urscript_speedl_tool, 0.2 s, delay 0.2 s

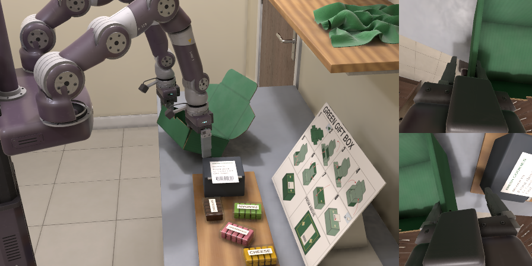R -13 811 1368, 4 100 -3, 42 -4 -91, 88. L -130 826 1614, 0 100 0, 35 0 -94, 41. Base. Camera 1768, -1 49 87, 100 2 0

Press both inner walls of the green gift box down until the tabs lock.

speedl(in_tool([0.000, -0.001, -0.010, 0.01, -0.01, 0.01]), a=5) # right
rq_move(0) # right
speedl(in_tool([0.002, 0.046, 0.003, -0.01, -0.01, -0.13]), a=5) # left
rq_move(145) # left
set_base([0.000, 0.000, 0.00])
